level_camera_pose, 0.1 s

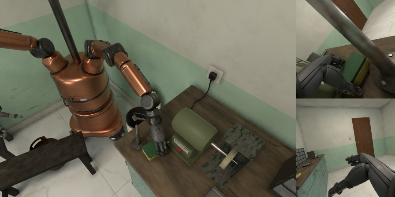R -588 622 407, 92 38 -13, -2 -28 -96, 81, tips 13 -10 103, 18 89 104, 3 90 105, -11 90 102. L 26 753 360, 4 98 -18, -28 18 94, 76, tips 13 6 104, 18 -82 106, 3 -84 105, -10 -84 102. Camera 1626, -1 75 66, 100 2 0
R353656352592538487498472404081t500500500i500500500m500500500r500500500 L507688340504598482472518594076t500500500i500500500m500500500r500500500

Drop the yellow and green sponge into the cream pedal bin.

L506688340504598482472518594056t500487500i500507499m500512500r500512500
